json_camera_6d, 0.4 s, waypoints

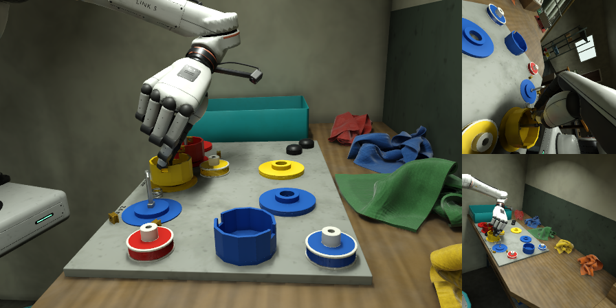R -126 6 701, -38 89 26, -17 21 -96, 0, tips 22 54 177, 23 81 179, 9 62 96, -14 58 86, -30 57 78. Base. Camera 1095, -5 -95 -30
{"arm": {"position": [-0.126, 0.006, 0.701], "rotation": [0.910, 0.409, -0.072, -0.171, 0.211, -0.962], "gripper": 0.000, "thumb": [0.022, 0.054, 0.177], "index": [0.023, 0.081, 0.179], "middle": [0.009, 0.062, 0.096], "ring": [-0.014, 0.058, 0.086], "little": [-0.030, 0.057, 0.078]}, "base": [0.000, 0.000, 0.000]}

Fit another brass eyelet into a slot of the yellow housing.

{"arm": {"position": [-0.126, 0.010, 0.702], "rotation": [0.910, 0.409, -0.072, -0.171, 0.211, -0.962], "gripper": 0.000, "thumb": [0.022, 0.060, 0.175], "index": [0.023, 0.075, 0.178], "middle": [0.009, 0.062, 0.096], "ring": [-0.014, 0.058, 0.085], "little": [-0.030, 0.057, 0.078]}, "base": [0.000, 0.000, 0.000]}
